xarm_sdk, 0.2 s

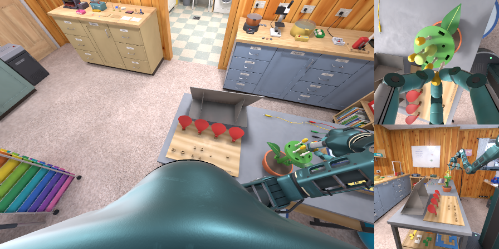R 305 -473 338, 22 -7 -97, -80 56 -22, 9, tips 0 -13 151, 11 7 152, -11 6 152. Base. Camera 99 2 819, 53 2 -85, 3 -100 0
arm.set_servo_cartesian([304.6, -473.4, 337.5, -167.1, 4.1, -124.1])
arm.set_gripper_position(51)
arm.move_thumb(0.0, -12.6, 151.1)
arm.move_index(11.3, 6.5, 151.7)
arm.move_middle(-10.9, 6.3, 151.8)
base.move(0.0, 0.0, 0.0)

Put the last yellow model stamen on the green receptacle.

arm.set_servo_cartesian([309.0, -500.7, 330.2, -167.1, 3.3, -128.0])
arm.set_gripper_position(0)
arm.move_thumb(0.0, -2.3, 145.6)
arm.move_index(-3.6, -2.9, 141.9)
arm.move_middle(5.0, -2.9, 142.1)
